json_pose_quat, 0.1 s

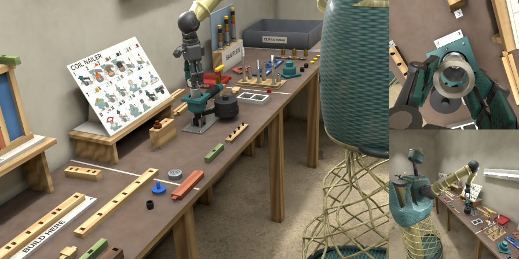R 680 -320 217, 0 0 -100, 52 -85 0, 56. Base. Camera 275 1486 845, 21 -88 -42, -98 -19 -9
{"arm": {"position": [0.680, -0.320, 0.217], "rotation": [0.002, -0.962, -0.272, 0.001], "gripper": 0.056}, "base": [0.000, 0.000, 0.000]}

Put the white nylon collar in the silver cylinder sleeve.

{"arm": {"position": [0.680, -0.321, 0.215], "gripper": 0.051}}
